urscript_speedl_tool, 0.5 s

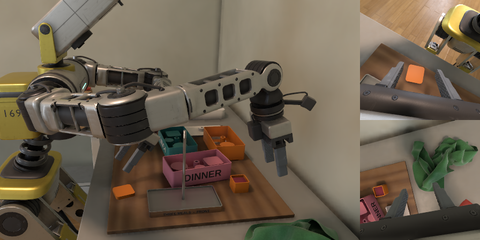R 222 326 630, 25 97 4, 15 0 -99, 56. L -156 416 800, -56 78 -28, -45 0 89, 70. Base. Camera 1310, 1 34 94, 100 -2 0

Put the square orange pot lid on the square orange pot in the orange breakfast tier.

speedl(in_tool([0.000, 0.000, 0.000, 0.00, 0.00, 0.00]), a=5) # right
rq_move(125) # right
speedl(in_tool([-0.043, -0.005, 0.064, -0.02, 0.02, 0.03]), a=5) # left
rq_move(92) # left
set_base([0.000, 0.000, 0.000])
